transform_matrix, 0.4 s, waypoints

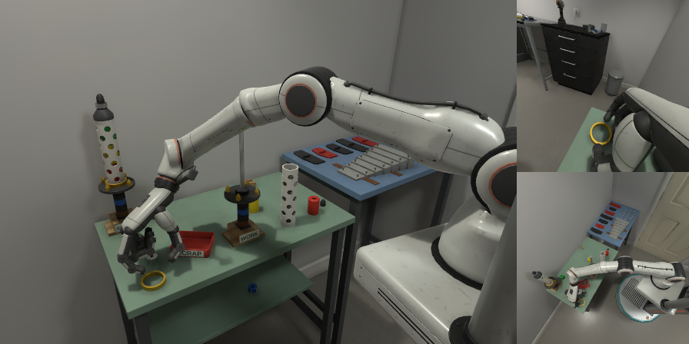R 478 535 763, -39 -10 -91, -19 98 -3, 34, tips 22 28 161, 22 105 162, 9 62 105, -14 57 94, -31 56 84. Base. Camera -230 553 1330, 84 -34 -42, -38 -93 0
matrix: -0.898 -0.194 -0.394 0.478 -0.166 0.981 -0.103 0.535 0.407 -0.027 -0.913 0.763; gripper: 0.034; thumb: 0.022 0.028 0.161; index: 0.022 0.105 0.162; middle: 0.009 0.062 0.105; ring: -0.014 0.057 0.094; little: -0.031 0.056 0.084
base: 0.000 0.000 0.000

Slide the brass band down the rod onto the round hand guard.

matrix: -0.899 -0.194 -0.392 0.472 -0.163 0.980 -0.112 0.549 0.406 -0.037 -0.913 0.738; thumb: 0.022 0.029 0.159; index: 0.023 0.103 0.160; little: -0.030 0.056 0.084
